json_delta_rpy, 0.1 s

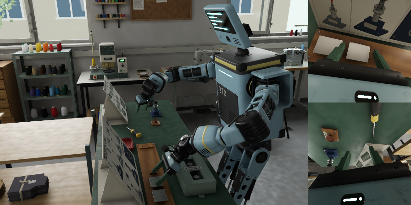R 537 -285 997, 21 -44 -87, 91 42 1, 56. L 546 307 898, 71 0 -71, 0 -100 0, 84. Base. Camera 711 1286 1619, -15 -93 -34, -99 17 -2

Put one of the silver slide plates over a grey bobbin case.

{"left": {"position": {"x": -0.1, "y": 0.0, "z": -2.4}, "rotation": {"roll": 0.0, "pitch": 0.0, "yaw": -0.2}}}
